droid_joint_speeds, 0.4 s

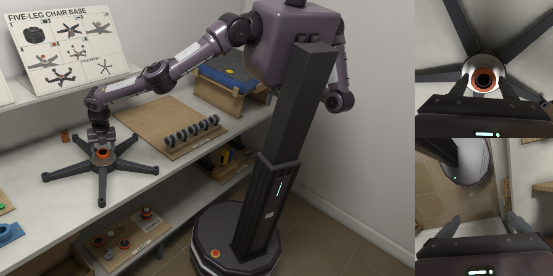R joints -41 2 -4 128 34 -87 45, 239 -244 176, 0 0 -100, 96 26 0, 110. L joints -5 57 0 38 -61 -16 -153, 246 668 75, 0 0 -100, -10 -100 0, 68. Torso joints 899. Base. Camera -845 812 961, 70 -42 -58, -43 -89 13

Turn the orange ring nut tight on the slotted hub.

[0.00, 0.00, 0.00, 0.00, 0.00, 0.00, 0.00, 0.00, 0.00, -0.18, 0.51, -0.07, -0.06, -0.41, 1.25, 0.38, 0.000, 0.000, 0.000, 0.000]
